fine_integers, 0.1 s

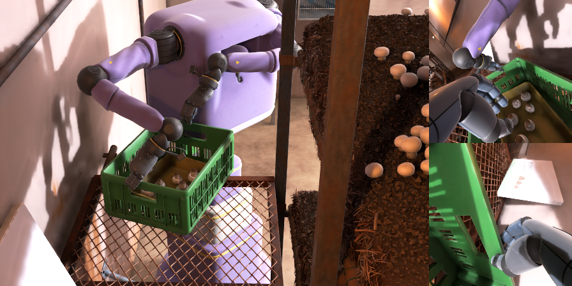R 283 -584 162, -57 -19 -80, 39 -92 -6, 4, tips 17 34 105, 26 53 106, 7 53 106. L 214 -295 249, -17 -16 -97, -40 91 -8, 20, tips 17 -22 105, 26 -58 106, 7 -58 106. Camera 1552 -1401 1168, -64 58 -51, 68 73 -2
28251,-58443,16248,28435,6141,-9759,370,1687,3402,10516,2632,5331,10607,718,5333,10608,21447,-29468,24910,5831,-28739,1820,2042,1692,-2213,10527,2632,-5814,10648,718,-5814,10648

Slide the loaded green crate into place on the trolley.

29256,-60329,16285,28125,6855,-9691,0,2094,6587,8704,2632,3177,9434,718,4180,10135,21468,-29521,24889,5832,-28738,1807,2074,1687,-2172,10548,2632,-5835,10654,718,-5835,10654
